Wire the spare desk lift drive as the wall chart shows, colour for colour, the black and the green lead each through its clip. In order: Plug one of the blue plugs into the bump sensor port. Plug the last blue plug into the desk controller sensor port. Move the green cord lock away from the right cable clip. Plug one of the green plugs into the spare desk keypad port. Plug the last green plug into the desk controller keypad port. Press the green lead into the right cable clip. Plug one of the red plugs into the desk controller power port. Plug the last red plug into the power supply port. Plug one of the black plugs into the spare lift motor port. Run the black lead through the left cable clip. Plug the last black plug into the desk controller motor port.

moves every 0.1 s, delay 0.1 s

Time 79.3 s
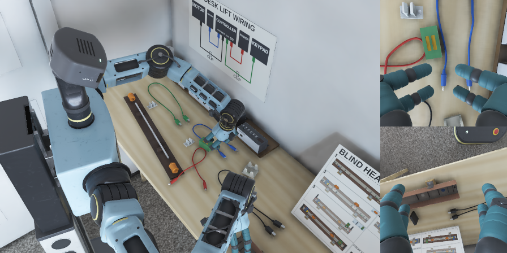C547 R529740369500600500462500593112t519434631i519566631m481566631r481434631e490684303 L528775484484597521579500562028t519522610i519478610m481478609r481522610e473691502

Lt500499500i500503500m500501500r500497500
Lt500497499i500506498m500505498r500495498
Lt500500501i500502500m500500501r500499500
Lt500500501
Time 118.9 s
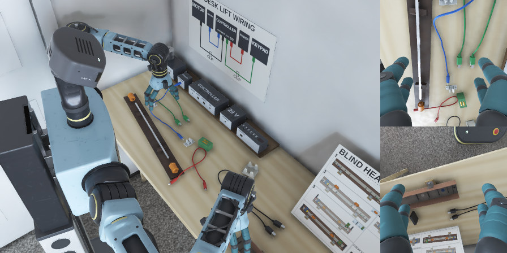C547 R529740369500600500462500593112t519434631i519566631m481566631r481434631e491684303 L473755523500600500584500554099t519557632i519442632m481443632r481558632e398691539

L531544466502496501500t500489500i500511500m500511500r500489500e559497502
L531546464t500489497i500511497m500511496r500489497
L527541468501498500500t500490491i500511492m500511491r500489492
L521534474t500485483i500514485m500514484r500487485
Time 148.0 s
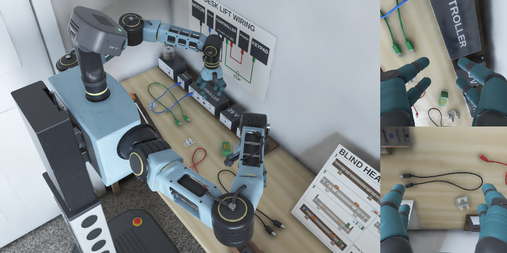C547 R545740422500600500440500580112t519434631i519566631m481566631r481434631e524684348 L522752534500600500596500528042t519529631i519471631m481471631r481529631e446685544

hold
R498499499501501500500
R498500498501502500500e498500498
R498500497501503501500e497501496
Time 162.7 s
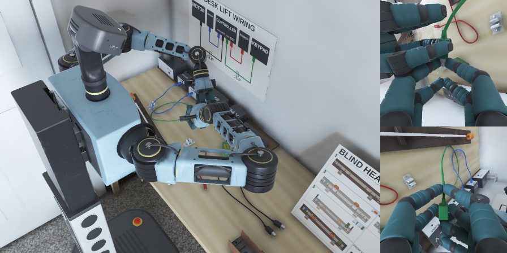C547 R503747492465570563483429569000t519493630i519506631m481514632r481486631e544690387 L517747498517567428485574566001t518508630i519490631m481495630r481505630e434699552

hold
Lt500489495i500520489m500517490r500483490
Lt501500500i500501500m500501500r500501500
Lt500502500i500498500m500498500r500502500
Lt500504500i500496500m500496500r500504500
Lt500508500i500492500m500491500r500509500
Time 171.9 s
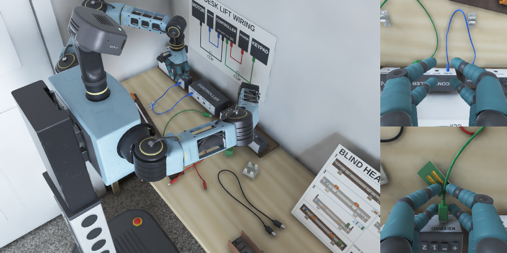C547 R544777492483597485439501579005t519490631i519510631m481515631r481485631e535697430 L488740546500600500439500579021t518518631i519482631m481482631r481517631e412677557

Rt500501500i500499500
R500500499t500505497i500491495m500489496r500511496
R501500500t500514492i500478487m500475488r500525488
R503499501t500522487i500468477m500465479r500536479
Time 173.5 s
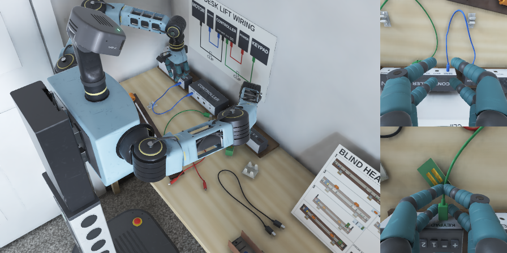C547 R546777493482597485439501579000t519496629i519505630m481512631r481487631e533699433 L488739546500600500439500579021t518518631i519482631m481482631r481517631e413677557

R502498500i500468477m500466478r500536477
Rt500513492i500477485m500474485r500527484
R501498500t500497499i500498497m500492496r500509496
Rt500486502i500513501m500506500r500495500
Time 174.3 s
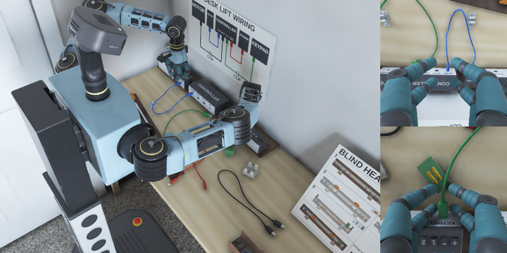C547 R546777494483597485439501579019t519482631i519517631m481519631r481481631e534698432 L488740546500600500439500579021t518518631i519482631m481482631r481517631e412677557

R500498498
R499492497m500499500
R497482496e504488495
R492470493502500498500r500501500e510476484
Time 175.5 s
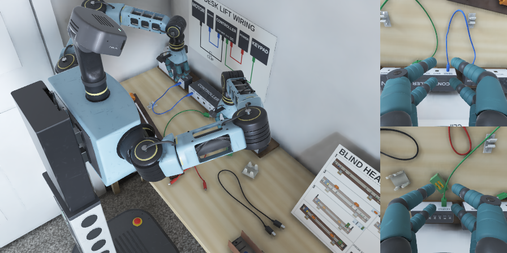C547 R535752484500600500439500579023t519480631i519520631m481520631r481480631e541677411 L488739546500600500439500579021t518518631i519482631m481482631r481517631e412677557

hold
hold
hold
L502518495500502500500t500499500r500499500
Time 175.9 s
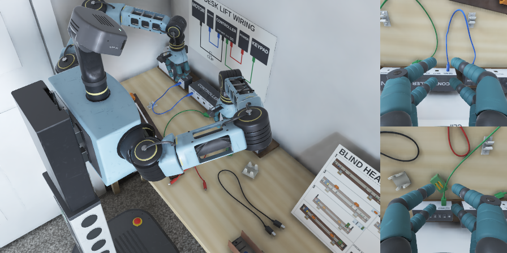C547 R534751484500600500439500580023t519480631i519520631m481520631r481480631e541676410 L488740546500600500439500579021t518518631i519482631m481482631r481517631e412677557

L505538492500503500500t500494498i500507498m500508498r500492498
R499500499 L507555489500505500500t500497500i500503500m500502500r500498500
L508561488500505499500t500493498i500509497m500510497r500490497
L508562487500506499500t500501501i500499501m500498501r500502501
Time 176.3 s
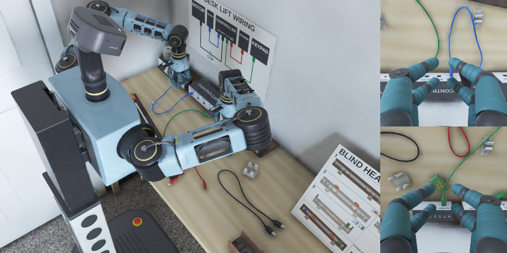C547 R534751484500600500439500580023t519480631i519520631m481520631r481480631e541676410 L489751544499600500442500581013t518515631i519486630m481486630r481514630e415680557

L507559487500505499500m500498501e523520497
L505543490t500503501e518514497
L503525493e511509498
hold
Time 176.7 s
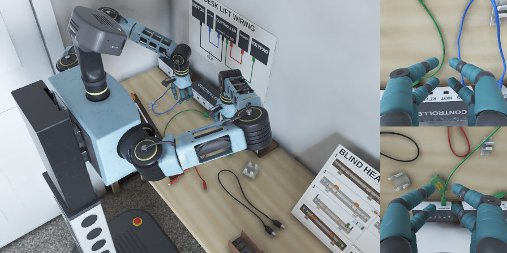C547 R534751484500600500439500580023t519480631i519520631m481520631r481480631e541676410 L492768541499600500446500584014t518515631i519485631m481485631r481515631e421686556

hold
hold
hold
L499507500500502500500
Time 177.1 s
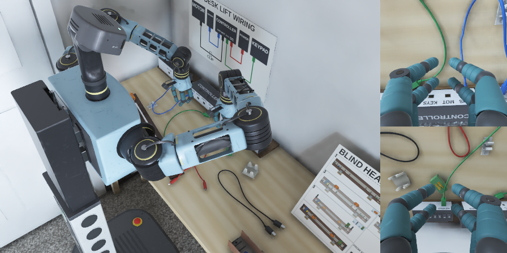C547 R534751484500600500439500580023t519480631i519520631m481520631r481480631e541676410 L492769540500600500446500584015t518516631i519485631m481485631r481515631e422687556

L499516500500504500500
L499527501500507500500
L500533501501508500500
L499533501501507500500
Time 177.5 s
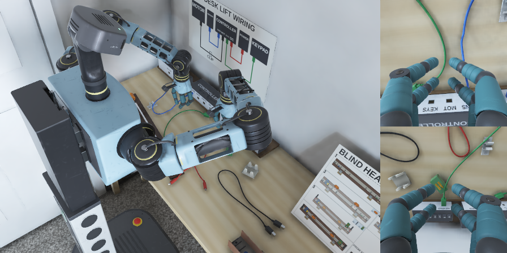C547 R534751484500600500439500580023t519480631i519520631m481520631r481480631e541676410 L492774541500600500450500587015t518516631i519485631m481485631r481515631e423689556

L499529500
L499523500
L499518499500501499500
L499511499
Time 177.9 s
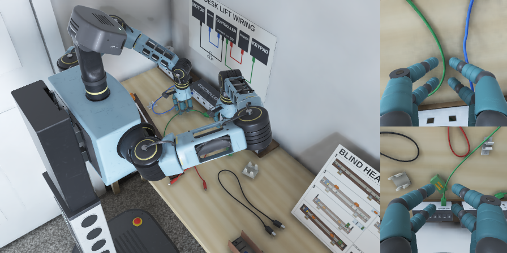C547 R534751484500600500439500580023t519480631i519520631m481520631r481480631e541676410 L492784541499600500454500589015t518516631i519485631m481485631r481515631e425693555

L499506499
Lt500495500i500504500m500505500r500495500
hold
hold
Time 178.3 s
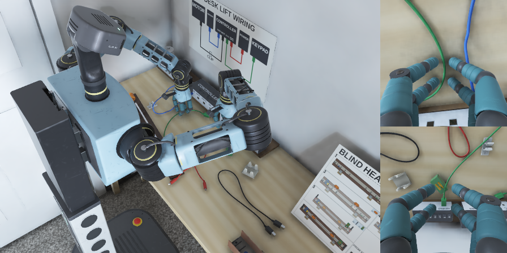C547 R534751484500600500439500580023t519480631i519520631m481520631r481480631e541676410 L492785541500600501455500589013t519515631i519486631m481487631r481514631e425694555

Lt500495500i500504500m500505500r500494500
Lt500495500i500504500m500505500r500495500
Lt500494500i500504500m500505500r500495500
Li500504500m500505500r500494500
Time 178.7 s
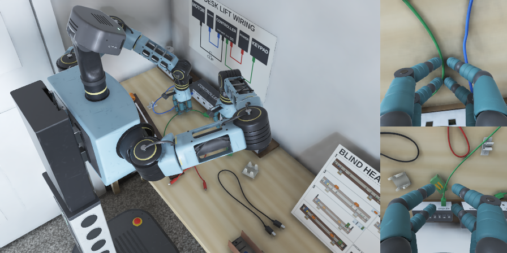C547 R534751484500600500439500579023t519480631i519520631m481520631r481480631e541676410 L492785542500600501455499589006t519512632i519490631m481492631r481508631e426694555

Lt500494499i500504500m500505500r500494500
Lt500494500i500504501m500506500
Lt500494500i500505500r500493499
Lt500494500i500506500m500506499
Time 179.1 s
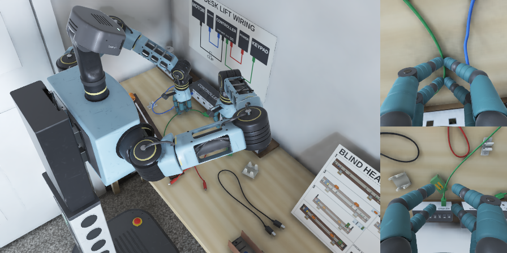C547 R534751484500600500439500580023t519480631i519520631m481520631r481480631e541676410 L492784541501600501455499589000t519507632i519493632m481495632r481508633e425694555

Lt500494497i500508496m500509495r500490495
Lt500484491i500523487m500524486r500475486
Lt500475485i500534476m500535475r500464475
Lt500473483i500537472m500538471r500461471
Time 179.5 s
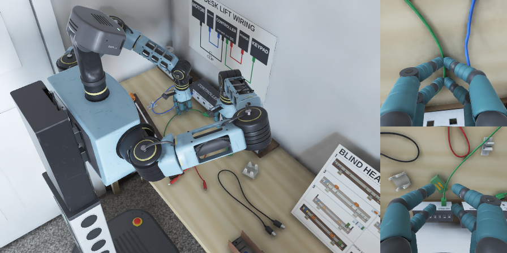C547 R534751484500600500439500580023t519480631i519520631m481520631r481480631e541676410 L492784541500600500455500589000t519505632i519495632m481496632r481507632e425694555

Lt500474483
hold
L499504499
L499496499
L499488498500502501500
L498481494500512500500
L497476488500524500500t500475484
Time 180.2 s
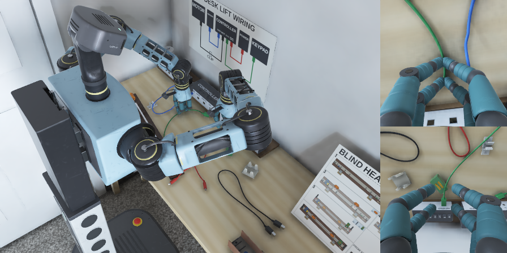C547 R534751484500600500439500580023t519480631i519520631m481520631r481480631e541676410 L492784541500600500455500589000t519504631i519495632m481497632r481506632e425694555

Re500501501 L496478483500535500500e499487500
L497484481500540500500
L498497485500534501500t500493496i500513493m500511493r500486493
L499508489500524501500
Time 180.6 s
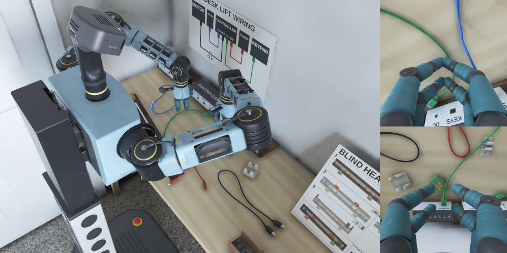C547 R534751484500600500439500580023t519480631i519520631m481520631r481480631e541676410 L491777536501600500489500599000t519504631i519495632m481497632r481506632e424690556

L499515494t500491495i500516492m500513492r500483491
L499516497500506500500t500484491i500525485m500523485r500475485
L499515498t500486492i500521487m500520487r500478487
L499513499t500492495i500514492m500513492r500486492
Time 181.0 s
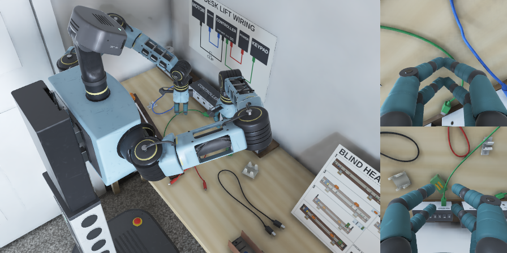C547 R534751484500600500439500580023t519480631i519520631m481520631r481480631e541676410 L491781535500600500505500600000t519505631i519495632m481496631r481506632e426692555

L499510499t500498499i500505497m500504497r500494497
Lt500498499i500504498m500504498r500496498
Lt500498499m500504498
hold
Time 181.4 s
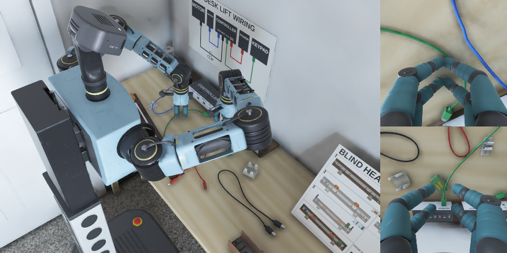C547 R534751484500600500439500580023t519480631i519520631m481520631r481480631e541676410 L491784534500600500505500600000t519506631i519494631m481494631r481506631e426693555

Lt500488494i500519490m500521490r500481490
Lt500479488i500531479m500533479r500469479
L501497501t500477486i500534474m500534475r500465474
L510485507500499500500t500484490i500526483m500526482r500473482
L520470514t500499498i500506495m500505495r500493495
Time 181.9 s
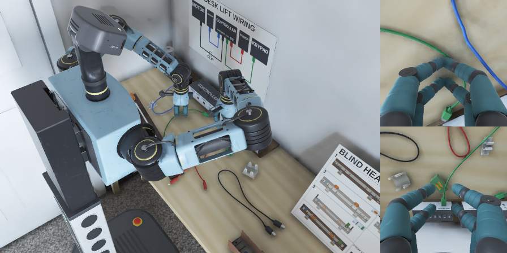C547 R534751484500600500439500580023t519480631i519520631m481520631r481480631e541676410 L491784535500600500505500600000t519504630i519495631m481496631r481506631e426693555

L528459519t500511501i500490500m500489500r500509499
L529456521500499500500t500512501i500488500m500487500r500512500
L522466515i500489501
L513480509r500506501
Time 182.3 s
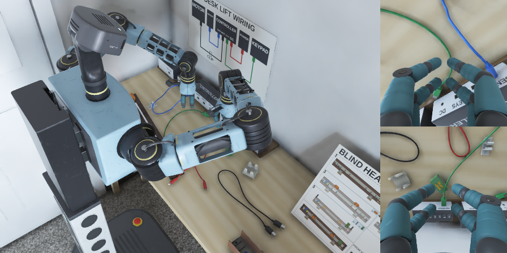C547 R534751484500600500439500580023t519480631i519520631m481520631r481480631e541676410 L499772540500600500504500600012t519514631i519487630m481487630r481513631e429690554

hold
Li500499500m500500501
Lt500499500i500501500
L499499499i500501500m500501500r500499500
hold
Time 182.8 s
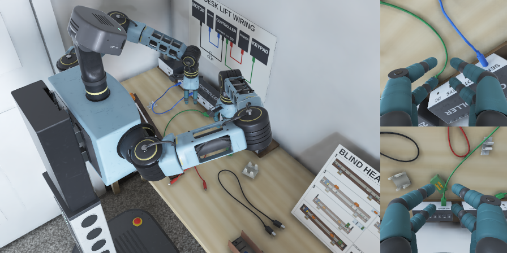C547 R534751484500600500439500580023t519480631i519520631m481520631r481480631e541676410 L502769542500600500504500600017t519516631i519484631m481484631r481517631e430689554

Lt500499500i500501500m500501500
Lr500499500
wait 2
L499507500500498500500
L499516501500497500500
L498527502500495500500
L497534503500495500500
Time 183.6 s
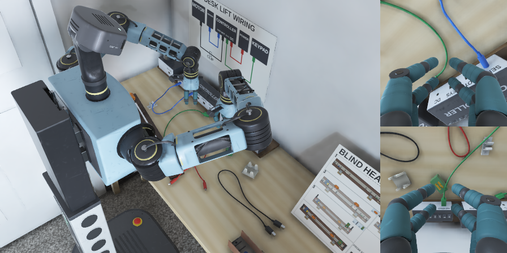C547 R534751484500600500439500580023t519480631i519520631m481520631r481480631e541676410 L501771542500600500502500600015t519516631i519484631m481484631r481516631e430689554

L497533503500496499500
L497529502
L498523501
L499518500
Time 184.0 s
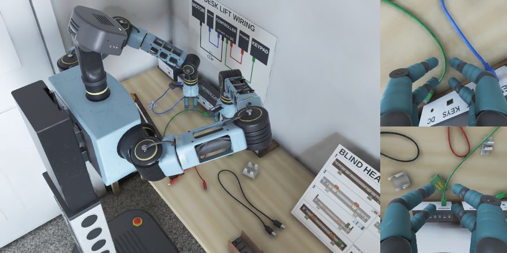C547 R534751484500600500439500580023t519480631i519520631m481520631r481480631e541676410 L501781543500600500498500600015t519516631i519484631m481484631r481516631e432694553

L499512499501499500500e506504497
hold
L499504499t500496500i500504500m500505500r500495500
hold
